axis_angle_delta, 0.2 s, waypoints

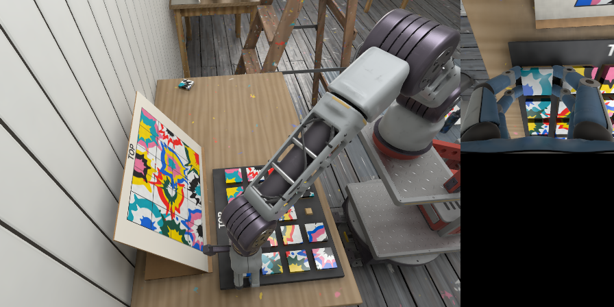R 850 345 34, 1 0 -100, 0 -100 0, 45, tips 19 -31 146, 18 30 146, -18 30 146, -18 -31 146. Camera 896 555 746, -5 -62 -78, -100 9 -1

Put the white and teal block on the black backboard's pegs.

position: 0.0 0.0 -0.4; rotation: 0.94 0.33 -0.13 0.3; gripper: 3.0; thumb: 0.0 0.5 -0.1; index: 0.0 -0.7 -0.1; middle: 0.0 -0.6 -0.1; ring: 0.0 0.7 -0.1
